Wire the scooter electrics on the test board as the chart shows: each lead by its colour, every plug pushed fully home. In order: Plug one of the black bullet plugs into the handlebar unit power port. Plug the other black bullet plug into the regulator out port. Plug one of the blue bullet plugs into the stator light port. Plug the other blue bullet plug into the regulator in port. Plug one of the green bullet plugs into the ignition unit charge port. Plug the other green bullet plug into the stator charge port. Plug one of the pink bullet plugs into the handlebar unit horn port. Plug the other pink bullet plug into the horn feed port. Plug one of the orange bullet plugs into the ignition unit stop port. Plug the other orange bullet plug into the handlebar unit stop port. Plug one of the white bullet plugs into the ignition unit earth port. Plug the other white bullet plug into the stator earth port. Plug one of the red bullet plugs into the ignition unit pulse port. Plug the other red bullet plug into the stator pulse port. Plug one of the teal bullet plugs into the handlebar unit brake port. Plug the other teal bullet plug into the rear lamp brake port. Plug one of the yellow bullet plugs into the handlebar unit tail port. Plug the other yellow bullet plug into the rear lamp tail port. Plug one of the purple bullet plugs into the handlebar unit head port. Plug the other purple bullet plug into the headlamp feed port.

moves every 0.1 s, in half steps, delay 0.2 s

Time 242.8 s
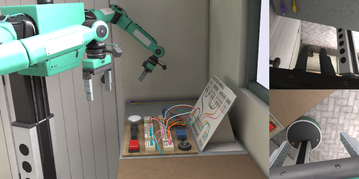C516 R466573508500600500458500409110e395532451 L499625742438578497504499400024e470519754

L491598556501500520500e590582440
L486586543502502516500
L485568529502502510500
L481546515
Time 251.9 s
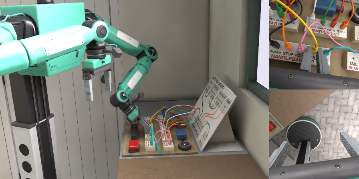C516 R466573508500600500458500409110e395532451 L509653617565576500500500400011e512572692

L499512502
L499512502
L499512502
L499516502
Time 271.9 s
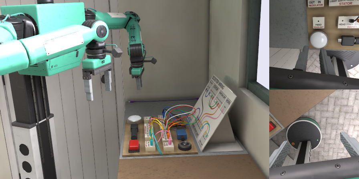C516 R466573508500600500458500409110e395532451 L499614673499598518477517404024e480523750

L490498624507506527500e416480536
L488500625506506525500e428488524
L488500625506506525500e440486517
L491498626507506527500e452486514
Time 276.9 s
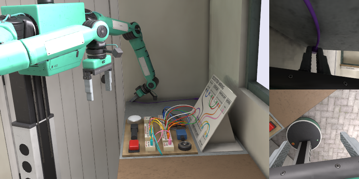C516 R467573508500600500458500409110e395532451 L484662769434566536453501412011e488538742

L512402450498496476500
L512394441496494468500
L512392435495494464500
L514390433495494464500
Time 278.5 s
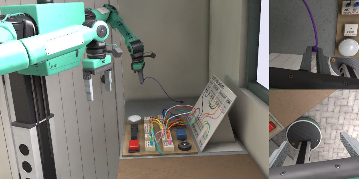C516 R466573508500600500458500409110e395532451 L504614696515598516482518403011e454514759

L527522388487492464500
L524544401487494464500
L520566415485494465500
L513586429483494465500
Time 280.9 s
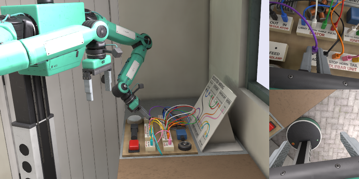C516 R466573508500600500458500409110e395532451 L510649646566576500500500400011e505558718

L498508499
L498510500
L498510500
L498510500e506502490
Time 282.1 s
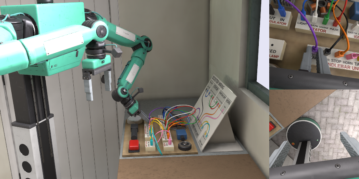C516 R466573508500600500458500409110e395532451 L509655646566575500500500400011e505561715

L498518500
L498500500500500500500
hold
hold
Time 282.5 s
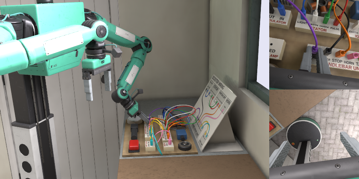C516 R466573508500600500458500409110e395532451 L509656646567574500500500400011e505562715

hold
hold
hold
L500498500499502502500
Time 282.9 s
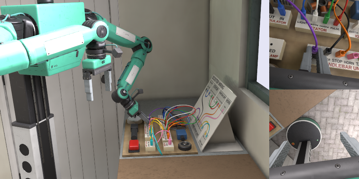C516 R466573508500600500458500409110e395532451 L509656646567575500500500400011e505562715

L500496500
hold
L498496500
hold
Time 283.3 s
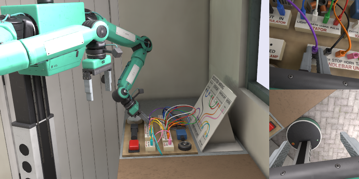C516 R466573508500600500458500409110e395532451 L509656646565576499499500400011e505561715

hold
L498498500500500500500
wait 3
L498498500500500500514
L498498500500500500507
hold
hold
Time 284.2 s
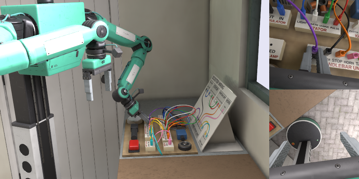C516 R466573508500600500458500409110e395532451 L509656646565576499499500400025e505561716

L496496501
L492488502500500498500
L486478501
L478466502502502500500
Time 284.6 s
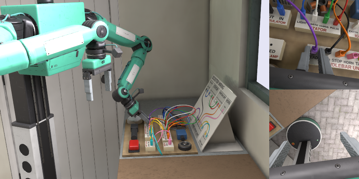C516 R466573508500600500458500409110e395532451 L509656646565576499499500400018e505561716

L473450507511506501500
L475434515522512505500e508470508
L479422522537520509506e517456510
L487410530553532515500e520442507
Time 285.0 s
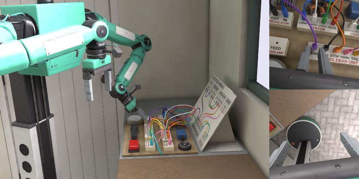C516 R466573508500600500458500409110e395532451 L505647647565576501496505400018e505557719

L493404539566540523500e522432507
L499404546569544528500e520426505
L509412551572546533500
L521430559571548538500
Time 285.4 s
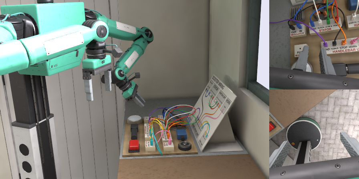C516 R466573508500600500458500409110e395532451 L503628654557581517468540414024e509543721

L536450567568548541500
L553472577567546545500
L563486585564544548500
L567494586561544553500e490462517
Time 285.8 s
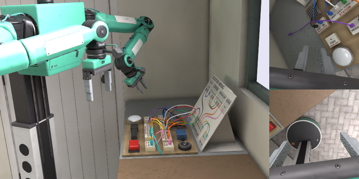C516 R466573508500600500458500409110e395532451 L509614667544581540429558460024e507530727

L569496586557544556500e489480513
L572498587553540555500e490490511
L570502588545532548500e494492508
L569512586533524539500e490504509
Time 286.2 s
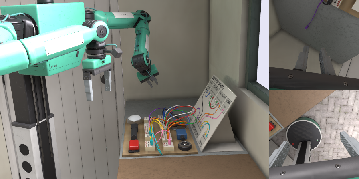C516 R466573508500600500458500409110e395532451 L524614685530573561405531509024e504524731

L564528581521516528500e490512509
L556550576512510515500e496520501
L551572570e498532499
L543590563502502500500e511536485
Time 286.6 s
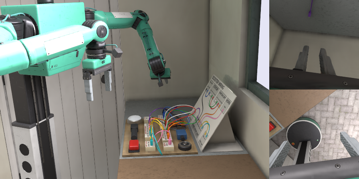C516 R466573508500600500458500409110e395532451 L538618703522566572404501528024e502526733

L538600561e515544478
L535602555e514548476
L528596553
L524580546
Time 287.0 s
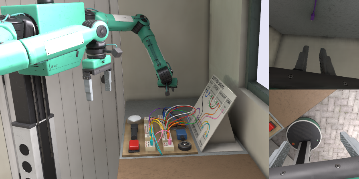C516 R466573508500600500458500409110e395532451 L548638717521565573404499529024e504535730

L517562535
L510540522
L503520512
L499506504
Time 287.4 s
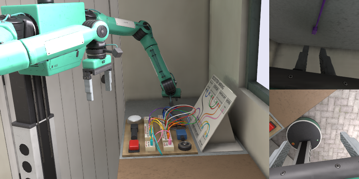C516 R466573508500600500458500409110e395532451 L553653726522565573404500529024e506541726

hold
hold
hold
hold
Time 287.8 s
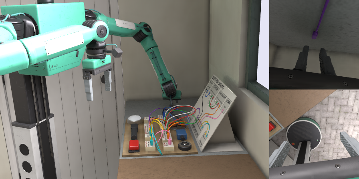C516 R466573508500600500458500409110e395532451 L553656727522565573404500529024e506542725

hold
L498498499
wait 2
L501508504500502500500
L505520511500506500500
L507530519500506500500
L507534521500506500500
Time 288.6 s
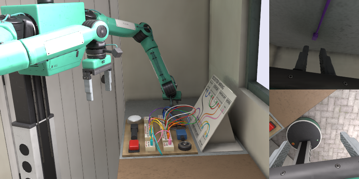C516 R466573508500600500458500409110e395532451 L554658728524565572405500531024e506544724

L504528516
L500516508
L499508502
L498504500
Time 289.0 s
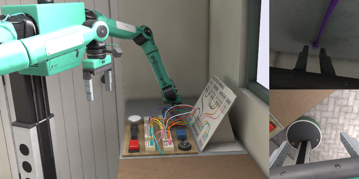C516 R466573508500600500458500409110e395532451 L555665732526565572406500534024e507547722

L498504499
L498504499
hold
hold
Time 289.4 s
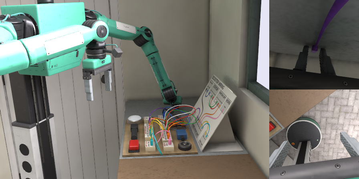C516 R466573508500600500458500409110e395532451 L555666732526565572406500534024e507549721

L498498500500500500476
hold
hold
hold
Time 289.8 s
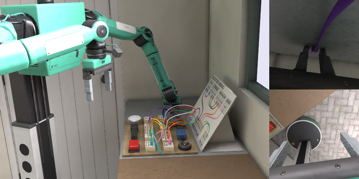C516 R466573508500600500458500409110e395532451 L555666732525565572406500534011e507549721

hold
L498498499
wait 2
L497490497
L497480495500500498500
L494466491495494495500
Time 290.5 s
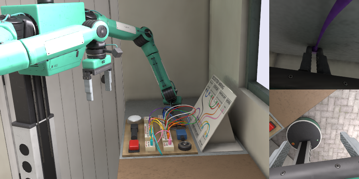C516 R466573508500600500458500409110e395532451 L555666732525565572406500534011e507549721

L491456488489488490500
L485448483479478483500
L482442478469468475500e471454547
L477442475460456471500e463450551
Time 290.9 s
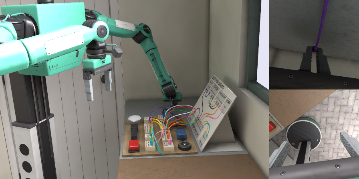C516 R466573508500600500458500409110e395532451 L554659729525568569404507528011e505544726

L477444473455448470500
L477444473455442470500
L477444473456440472500
L479444472457438478500
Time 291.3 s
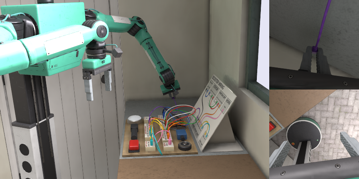C516 R466573508500600500458500409110e395532451 L549645723519583552407532481011e493532740

L477446473458436482500
L477446473459432486500
L477444473460432489500
L476440469461430493500
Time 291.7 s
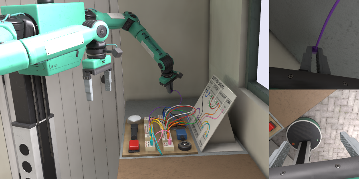C516 R466573508500600500458500409110e395532451 L545634717511594532434531431011e483525748

L471438466464432497500
L465440459469438500500
L458444447474446502500
L447456431480460503500
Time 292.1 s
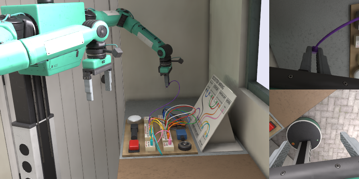C516 R466573508500600500458500409110e395532451 L540622711505599512473513405011e475521752

L438468419487474499500
L432488412493488487500e491502504
L432506412498496476500e502506500
L439528423499500465500e515508494
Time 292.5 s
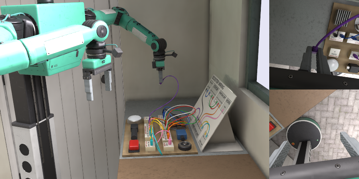C516 R466573508500600500458500409110e395532451 L527614693506600501499501400011e468518755

L448544433500500459500e532512488
L460556446499500457500
L471562458497500457500
L477566465498502459500e571548461
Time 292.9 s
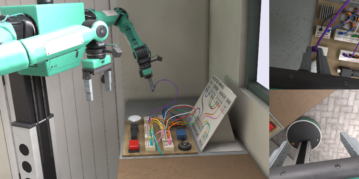C516 R466573508500600500458500409110e395532451 L516623678533594501500501400011e474522753

L478574469498502459500e583564444
L481578472498500461500e582584432
L482572478499500471500
L488558486499500482500
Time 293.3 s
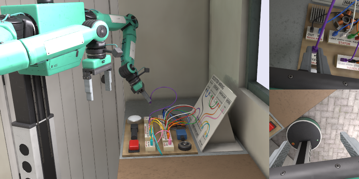C516 R466573508500600500458500409110e395532451 L511640672559581500500500400011e490535741

L494538493
L498522499
L498510500
hold
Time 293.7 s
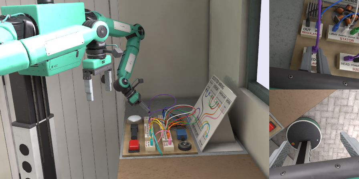C516 R466573508500600500458500409110e395532451 L510649670565576500500500400011e495545735

hold
hold
hold
hold
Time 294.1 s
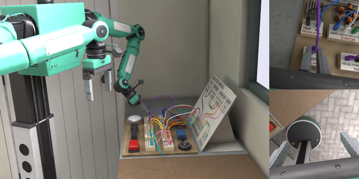C516 R466573508500600500458500409110e395532451 L510650670565576500500500400011e495545735

hold
L498500500
L497504503
L497508503
L496510501
L498510499
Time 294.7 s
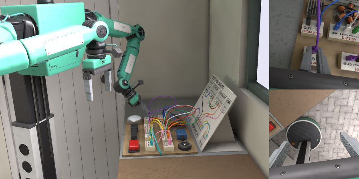C516 R466573508500600500458500409110e395532451 L510651670565576500500500400011e495546734

L498510500
L498510500
L498508500
L498510500
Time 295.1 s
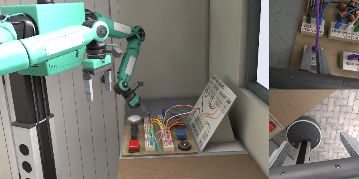C516 R466573508500600500458500409110e395532451 L509653670565576500500500400011e496548733

L500512502
L500512502
L500512502
L500514502
